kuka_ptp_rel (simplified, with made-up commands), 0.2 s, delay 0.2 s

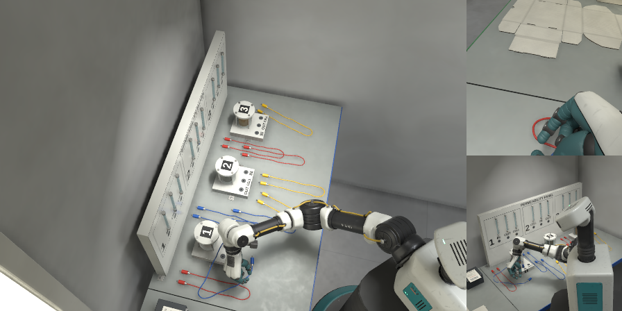R joints 22 48 83 83 -95 -24, 426 -405 78, -39 28 -88, 79 58 -17, 2, tips 16 35 122, 16 59 123, 7 44 73, -10 41 65, -21 39 59. Torso joints 312. Base. Camera 721 25 1762, -26 -46 -85, -86 51 -1

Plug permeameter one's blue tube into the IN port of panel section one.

PTP_REL {A1 -0.71, A2 -3.37, A3 6.22, A4 -13.22, A5 -5.15, A6 5.58}
GRIP(12.2)
